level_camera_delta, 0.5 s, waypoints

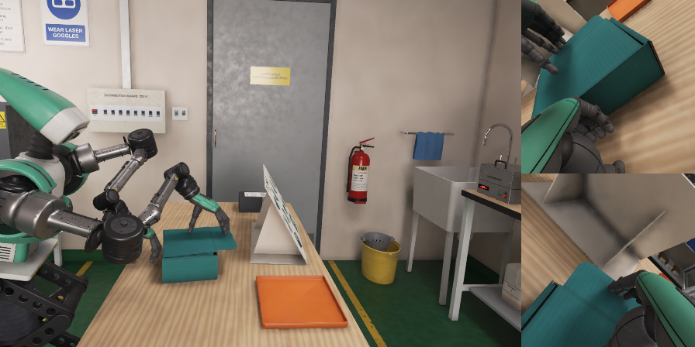R -164 443 1217, -3 100 -1, 97 3 24, 96, tips 15 -11 123, 21 104 125, 4 106 125, -13 105 122, -28 100 104. L -359 521 1144, 0 100 0, -97 0 -23, 39, tips 15 -19 124, 21 -74 126, 4 -74 125, -13 -74 122, -28 -77 110. Base. Camera 546, 1 20 98, 100 -3 0

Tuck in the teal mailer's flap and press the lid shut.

R501513501495501521499t500499500i500502499m500500500r500501500l500504498 L500500500500500500501t501500500m500500500r500500500l500500500 B500500500
